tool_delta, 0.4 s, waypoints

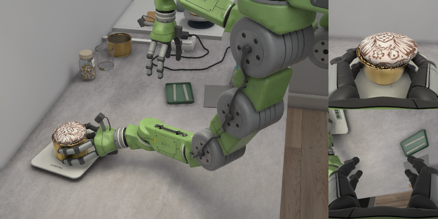R -14 741 1407, -4 100 1, 44 1 90, 109, tips 19 -62 147, 18 63 146, -18 63 146, -18 -62 147. L -293 902 1216, -95 25 16, 17 0 99, 93, tips 18 56 147, 18 -52 147, -18 -53 147, -18 56 147. Camera 1711, -1 54 84, 100 2 0

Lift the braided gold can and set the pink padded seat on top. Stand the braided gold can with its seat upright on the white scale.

R500500500500500500501t500500500i500500501m500501500r500500500 L500500500500499500486t500490501i500518500m500518500r500476500
